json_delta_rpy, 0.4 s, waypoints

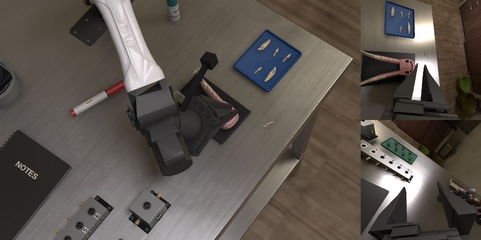R 275 -311 130, 86 8 -51, 41 -70 58, 75. L 465 231 92, 34 56 -75, 94 -24 25, 15. Camera 749 -150 1166, -30 26 -92, 78 62 -8

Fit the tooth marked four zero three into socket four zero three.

{"right": {"position": {"x": 0.0, "y": 0.1, "z": 0.0}}, "left": {"position": {"x": 8.0, "y": 6.0, "z": 1.9}, "rotation": {"roll": -12.0, "pitch": -14.2, "yaw": 23.5}}}
